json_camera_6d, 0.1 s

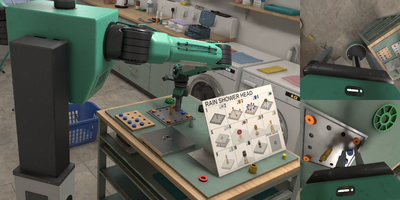R 147 41 1895, -7 91 41, 34 -36 87, 27. L -437 -393 1859, -7 91 41, 96 17 -22, 110. Base. Camera 837, 7 -91 -41
{"right": {"position": [0.147, 0.041, 1.895], "rotation": [-0.936, -0.202, 0.289, 0.345, -0.360, 0.867], "gripper": 0.027}, "left": {"position": [-0.437, -0.393, 1.859], "rotation": [0.266, -0.375, 0.888, 0.961, 0.172, -0.215], "gripper": 0.110}, "base": [0.000, 0.000, 0.000]}

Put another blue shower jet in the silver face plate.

{"right": {"position": [0.147, 0.037, 1.894], "rotation": [-0.936, -0.201, 0.288, 0.344, -0.361, 0.867], "gripper": 0.033}, "left": {"position": [-0.437, -0.393, 1.859], "rotation": [0.266, -0.374, 0.888, 0.961, 0.173, -0.215], "gripper": 0.110}, "base": [0.000, 0.000, 0.000]}
